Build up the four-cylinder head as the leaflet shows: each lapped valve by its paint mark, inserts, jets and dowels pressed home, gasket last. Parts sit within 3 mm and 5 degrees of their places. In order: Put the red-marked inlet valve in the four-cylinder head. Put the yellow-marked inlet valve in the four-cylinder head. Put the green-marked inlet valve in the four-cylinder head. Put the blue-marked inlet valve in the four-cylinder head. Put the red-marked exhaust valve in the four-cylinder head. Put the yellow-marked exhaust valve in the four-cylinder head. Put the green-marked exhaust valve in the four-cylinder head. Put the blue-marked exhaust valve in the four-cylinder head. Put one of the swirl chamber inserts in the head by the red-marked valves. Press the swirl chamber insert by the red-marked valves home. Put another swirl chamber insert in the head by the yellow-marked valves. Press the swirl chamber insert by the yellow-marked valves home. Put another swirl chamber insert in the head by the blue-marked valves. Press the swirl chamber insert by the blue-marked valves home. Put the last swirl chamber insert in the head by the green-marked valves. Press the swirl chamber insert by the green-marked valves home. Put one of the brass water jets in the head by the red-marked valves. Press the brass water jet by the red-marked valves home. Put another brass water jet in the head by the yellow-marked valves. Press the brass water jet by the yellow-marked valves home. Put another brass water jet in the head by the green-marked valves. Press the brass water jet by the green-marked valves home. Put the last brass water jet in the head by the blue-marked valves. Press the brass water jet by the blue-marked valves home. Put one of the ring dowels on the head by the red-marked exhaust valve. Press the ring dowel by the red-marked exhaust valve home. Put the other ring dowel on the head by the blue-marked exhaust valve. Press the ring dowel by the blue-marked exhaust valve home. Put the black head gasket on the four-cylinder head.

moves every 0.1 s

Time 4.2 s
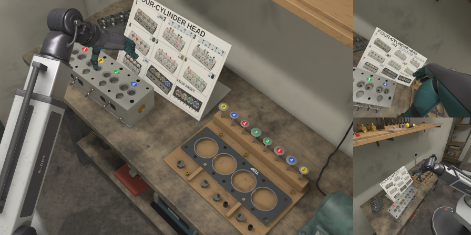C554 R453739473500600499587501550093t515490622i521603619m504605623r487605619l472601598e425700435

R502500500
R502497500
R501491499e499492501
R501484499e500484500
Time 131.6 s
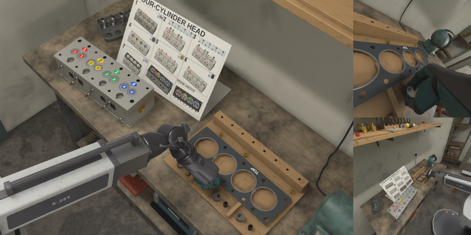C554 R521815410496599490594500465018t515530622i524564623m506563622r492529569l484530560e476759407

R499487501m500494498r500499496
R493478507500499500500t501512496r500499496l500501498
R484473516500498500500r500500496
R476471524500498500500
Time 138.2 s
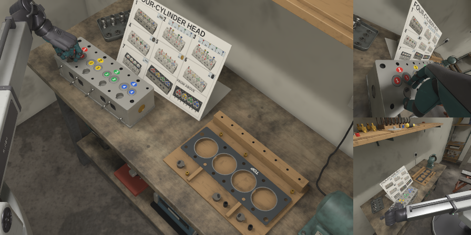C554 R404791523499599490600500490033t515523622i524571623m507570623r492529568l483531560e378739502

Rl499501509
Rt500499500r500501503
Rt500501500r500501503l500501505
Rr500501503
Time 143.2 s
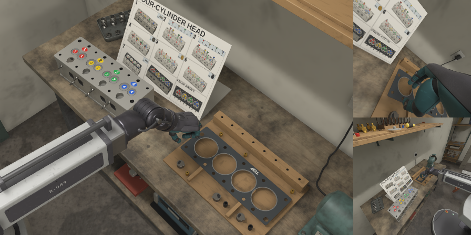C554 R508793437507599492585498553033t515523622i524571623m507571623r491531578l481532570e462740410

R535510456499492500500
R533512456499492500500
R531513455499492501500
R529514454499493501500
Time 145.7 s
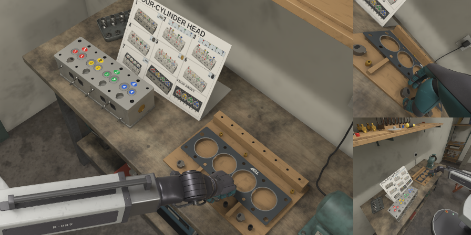C554 R530812399507599492571500571033t515523622i524571623m507571623r491531578l481532570e486755374

R500511501
R500508501
R500504500
R501502500
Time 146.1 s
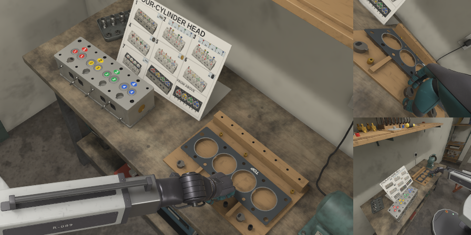C554 R530815399507599493571500570033t515523622i524571623m507571623r491531578l481532570e486758374

hold
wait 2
Rt500504500i499496500m500497500
Rt500506500i499495500m500495500
Ri500494500
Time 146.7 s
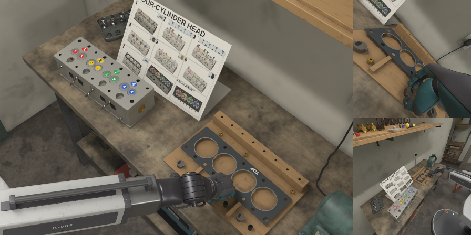C554 R530815399507599493571500571028t515526622i523568623m507569623r491531578l481532570e486758374

Rt500505500i500494500m500495500
Rt500505500i500494500m500495500
Rt500502500i500494499m500495500
Rt500502499i500498500m500499500
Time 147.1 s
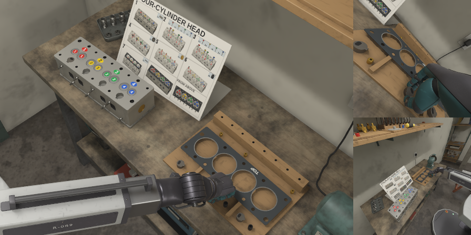C554 R530815399507599493571500570020t515529623i524563623m507564623r491531578l481532570e486758374

Rt501509496i499496499m499497498r500500498l501500499
Rt502517494i499494499m499495497r501499496l502499496
Rt502519494i498491498m499492497
Rt502517495m500492497r500499496l502500496
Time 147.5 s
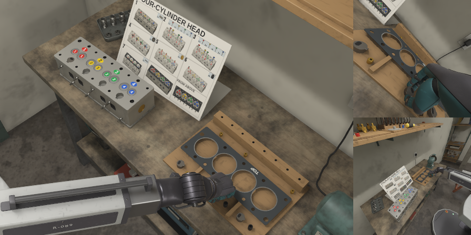C554 R530815399507599493571500571017t515531622i524563623m506564623r492531575l482531567e486758374

Rr500499496l502500496
Rr500499496
Rr500499496l501499496
Rr500499496l500499496
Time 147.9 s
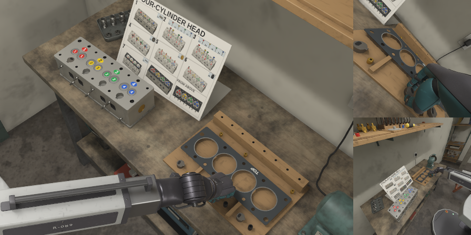C554 R530815399507599493571500570017t515531622i524563623m506563623r492529571l484531562e486758374

R500495501
R500487503500499500500t501516494r500499496l500500497
R497479511500498500500r500499496
R492474524500496501500
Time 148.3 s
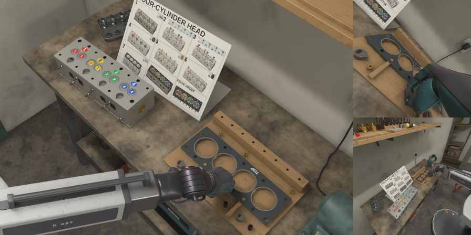C554 R529809402508599493569500572017t515531622i523563623m506564623r492528567l483530558e486754375

R486473536500495500500t502516494r500500496l501501499
R481476542500494500500
R477479544501494500500
R474481545501493500500
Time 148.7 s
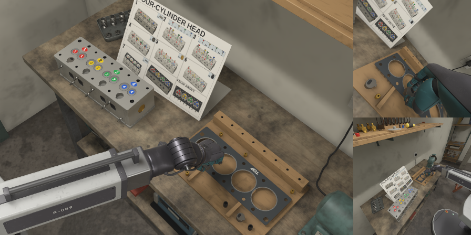C554 R520798420509599493563500578017t515531622i523563623m506564623r492528565l484531557e480745388

R471484544500493501500
R469486543500493501500
R467487542501492501500
R465488541501492500500
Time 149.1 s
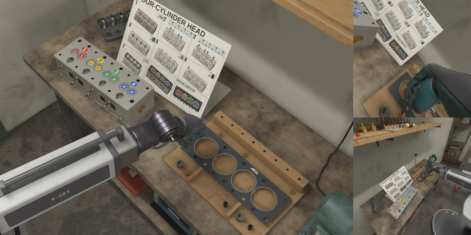C554 R508793437509599493555501583017t515531622i523563623m506564623r492528565l484531557e471740401

R464489539501492500500
R462491538501492501500
R461492537501492501500
R460492537501492501500
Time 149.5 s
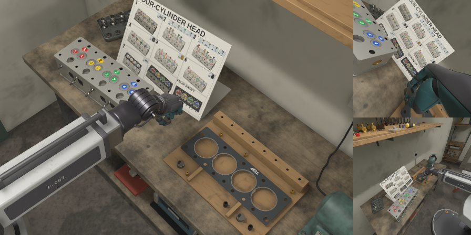C554 R489788456510599495544500590017t515531622i523563623m506564623r492528565l484531557e459737413

R460493536500492501500
R459495535500492501500
R458496534501492501500
R458496533501492501500
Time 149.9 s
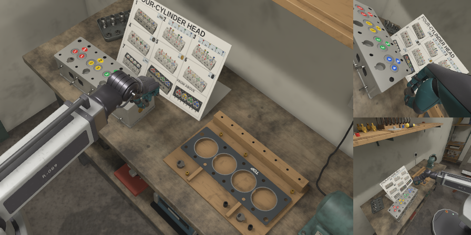C554 R471786471510599496533501594017t515531622i523563623m506564623r492528565l484531557e447735424

R457496533501492500500
R457497532501492501500
R457498532501492501500
R456498532500492501500
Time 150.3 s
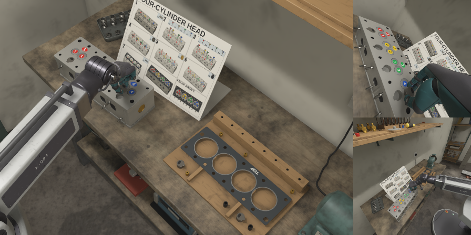C554 R454785483511599497523500597017t515531622i523563623m506564623r492528565l484531557e434734435

R456499532500493501500
R456500532501493501500
R458501532501493501500
R458502533501494501500
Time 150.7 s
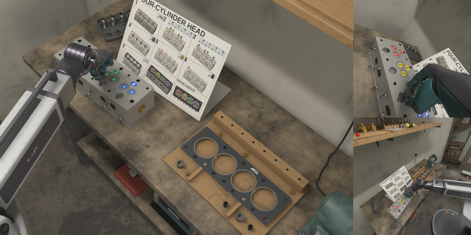C554 R435785497511599498513501599017t515531622i523563623m506564623r492528565l484531557e421733447

R462503530501495501500
R470505525500495500500
R481505517
R490505510501498501500
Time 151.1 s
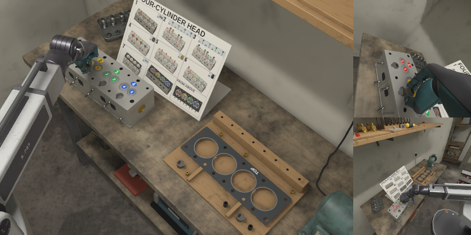C554 R421787509511599499506501600017t515531622i523563623m506564623r492528565l484531557e412735457

R497503503
hold
hold
R502500500
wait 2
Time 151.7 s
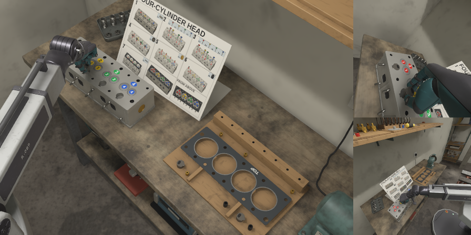C554 R420788509510599500506500600017t515531622i523563623m506564623r492528565l484531557e411736457

hold
R502499499
hold
R502500499
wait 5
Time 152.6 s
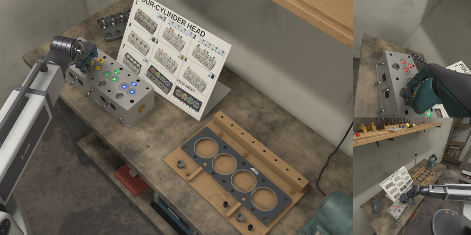C554 R420788509510599500506500600017t515531622i523563623m506564623r492528565l484531557e412736457

R499502499500502500500
R497505499500503500500
R498505499
R501504500
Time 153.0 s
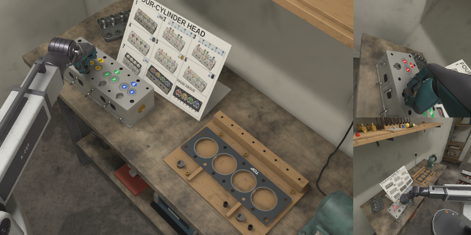C554 R419789509510599499508500600017t515531622i523563623m506564623r492528565l484531557e410737457

R502503500
R501502500
R501501499
R501501499
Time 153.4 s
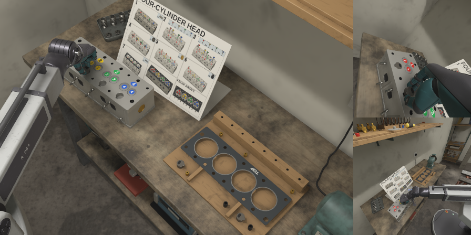C554 R419791509511599499508500600017t515531622i523563623m506564623r492528565l484531557e410738457

hold
hold
R502500500
hold
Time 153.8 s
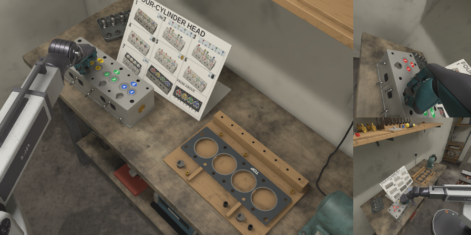C554 R419791509510599499508500600017t515531622i523563623m506564623r492528565l484531557e410738457

hold
R502500500
hold
R501500500
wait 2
Rt501511497i499493499m500494498
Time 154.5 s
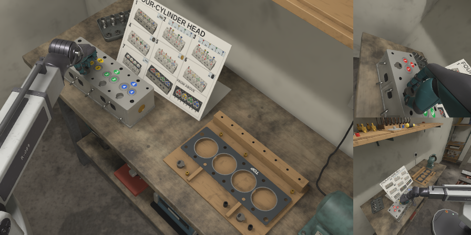C554 R419791509511599499508500600017t515531622i523563623m506564623r492528565l484531557e410739457

Rt500504499i500498499m500498499r500500499
Rt500499500i500501500m500501500r501500500
Rr499500500
Ri500501500m500501500r499500500
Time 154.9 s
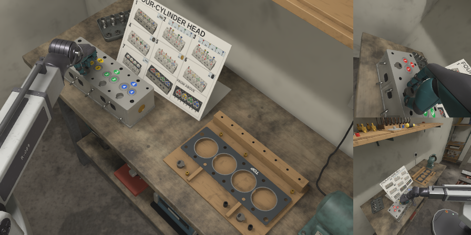C554 R419791509511599499508500600021t514529622i524564623m506565623r493528565l484531557e410739457

Rt500500499i500501500m500501500
Rt500497500i500503500m500503500r500500499
Rt500493500i499509500m500507500r500500503l500499503
Rt500494500i500507500m500506500r500501506l499500505
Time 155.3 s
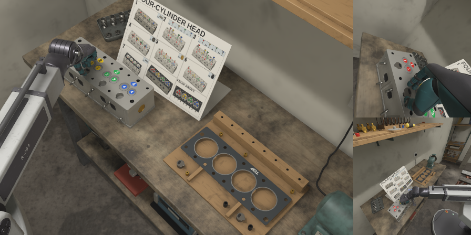C554 R419791509511599499508500600027t514526622i524568624m506568623r492528566l483531557e410739457

Rt501497500m500503500l499501510
Rr500500505l499501508
Ri500499500r500501503l500500504
Rr499501503l500501502
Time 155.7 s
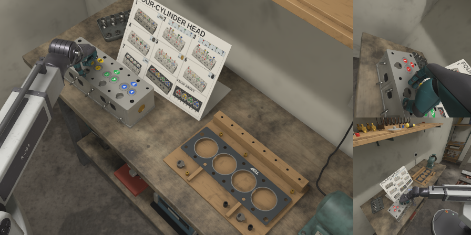C554 R419791509511599499508500600034t515523622i524572623m506571623r492529573l482531566e410738457

Rr499501503l500501502
hold
Rr500501502l500501502
Rr500501502
Rl500500502
R502498503501500500500l500500502
R503496508503500500500
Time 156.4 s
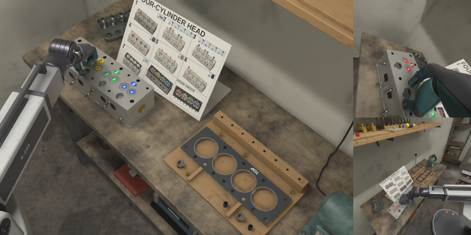C554 R419791509511599499508500600033t515523622i524571623m506571623r491531578l482533569e410738457

R503496513506500500500
R503498515507500500500
R502500510
R502502503
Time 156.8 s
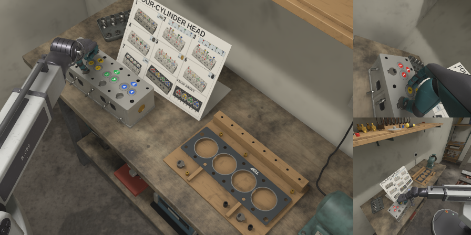C554 R420790515511599507508492599033t515523622i524571623m506571623r491531578l482533570e411739459

R501505499
R501507499
R501508500
R502510501
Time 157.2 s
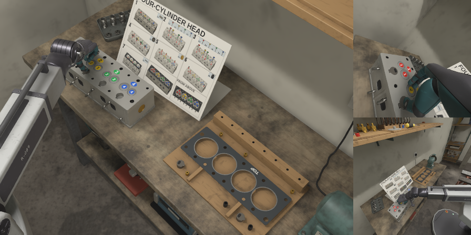C554 R420791515511599507508492599032t514524621i524571623m506571623r491531578l482533570e411741460

R502510501
Rt501499502
hold
Rt502498503
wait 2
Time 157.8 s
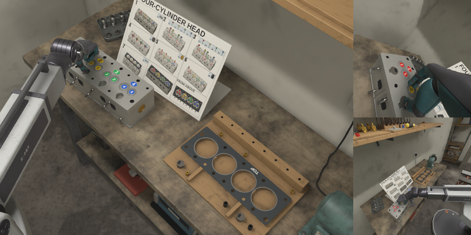C554 R420791515510599506508493599032t514524621i524571623m506571623r491531578l482533570e411741460

R502502501
R503494500
R508490494t502498502
R513488485t501500500
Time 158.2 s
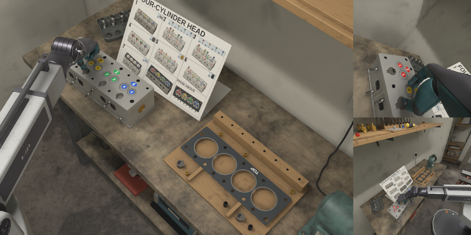C554 R421789515511599506508493599034t516522623i524571623m506571623r491531578l482533570e412739459

R523490475501499500500t499501499
R532494468
R537497463499498500500
R538498462
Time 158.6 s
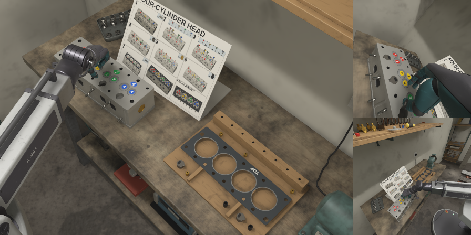C554 R431786504511599507507492599033t515523623i524571623m506571623r491531578l482533570e421736447

R538500461498498500500
R538501461498498500500
R538503462498498500500
R539504461498498500500
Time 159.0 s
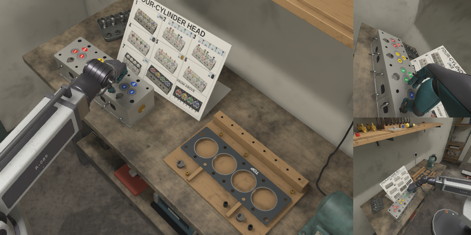C554 R449786485510599506503494600033t515523622i524571623m506571623r491531578l482533570e434736433

R539504461498498500500
R539505461498498499500
R538506462498498499500
R538507462498498500500
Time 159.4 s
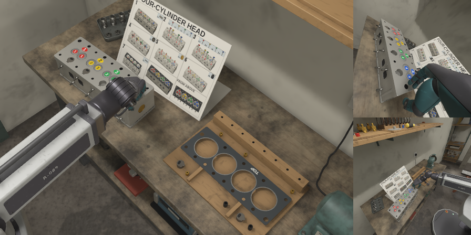C554 R465788469511599504500496600033t515523622i524571623m506571623r491531578l482533570e447737419

R538509461498498500500
R538510461498498500500
R537512462498498500500
R537513463498498500500
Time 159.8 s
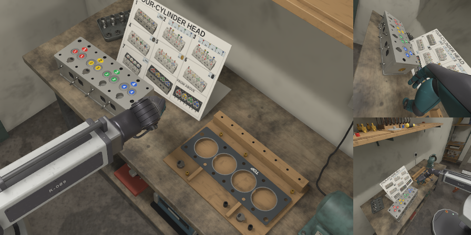C554 R480793452510599503496497600033t515523622i524571623m506571623r491531578l482533570e461740407

R537515463498498500500
R536517463498498500500
R535521464498498499500
R533523467
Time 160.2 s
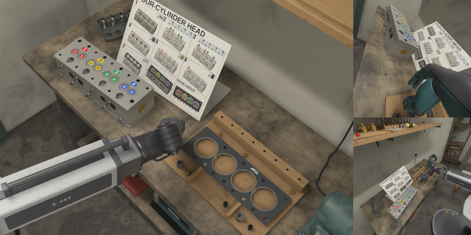C554 R495800436510599502493499600033t515523622i524571623m506571623r491531578l482533570e475746396

R526524474499499500500
R518521483499499500500
R510516491
R504509496
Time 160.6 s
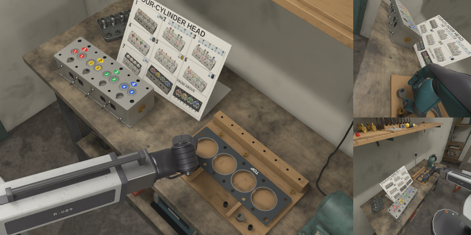C554 R504809428510599502492499600033t515523622i524571623m506571623r491531578l482533570e482753390

R501504499
hold
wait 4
R500500500
hold
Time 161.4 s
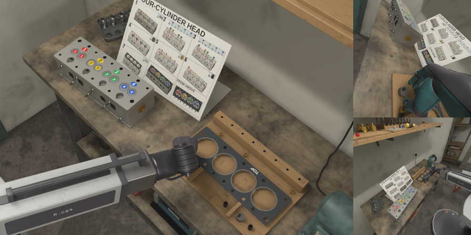C554 R504810428510599501492500600033t515523622i524571623m506571623r491531578l482533570e482754390

hold
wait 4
R498508501
R496514502
R498514501
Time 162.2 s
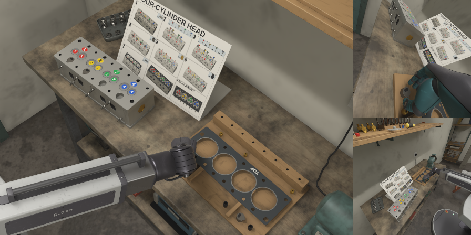C554 R503813428510599501492500600033t515523622i524571623m506571623r491531578l482533570e481756390

R500509500
R501504500
hold
hold
Rt500503500i500495500m500498500
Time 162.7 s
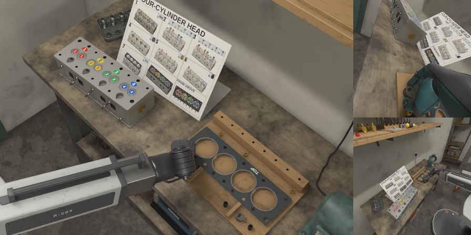C554 R502815428510599501492500600033t515523622i524571623m506571623r491531578l482533570e481758390

Rt500506500i500492500m500495500
Ri500492499m500495500
Rt500506500i500492499m500495500
Rt500503500i500497500m500495500
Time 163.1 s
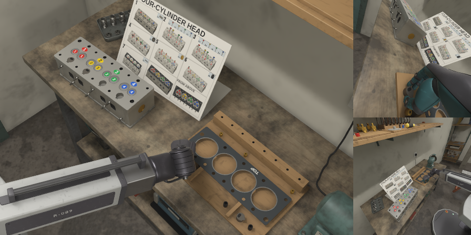C554 R502815428510599501492500600022t515528623i524564623m506566623r491531578l482533570e481758390

Rt500501499i500501500m500495500
Rm500495500
Rt500504499i500498500m500499500
Rt501510498i499494499m500498499r500500498l501500500
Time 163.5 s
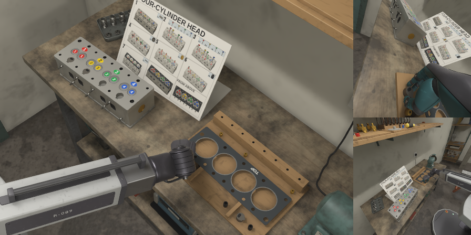C554 R502815428510599501492500600020t515528622i524564623m506562623r491531578l482533570e481758390

Rt501513497i499493499m500496498r500499496l501499496
Rt501514496i499493499m500495498l502499496
Rm500494497r500499496l502499496
Rt502514495r500499496l502500496
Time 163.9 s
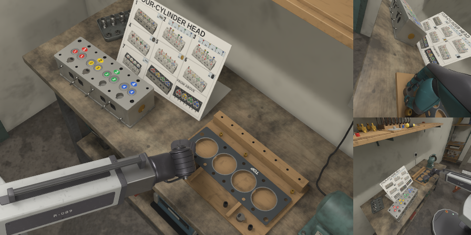C554 R502815428510599501492500600018t514530622i524563623m506562623r491530575l483531566e481758390

Ri499493498r500499496l501499496
Rt503515495r500499496l501499496
R500499500i498492498r500499496l500499496
R500493500500501500500m499493497r500499496
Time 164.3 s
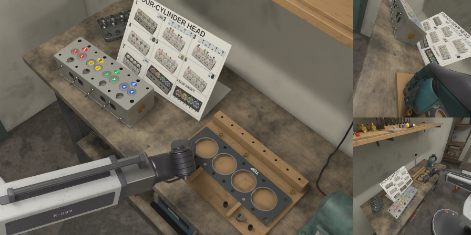C554 R502815428510599501492500600017t515530622i524563623m507562623r492529571l484530561e481758390

R500485501500504500500i498491498r500499496l500500498
R498477507500509500500t502515495r500499496l500501498
R496474513500514500500r500500496
R493474518500517500500t502516495
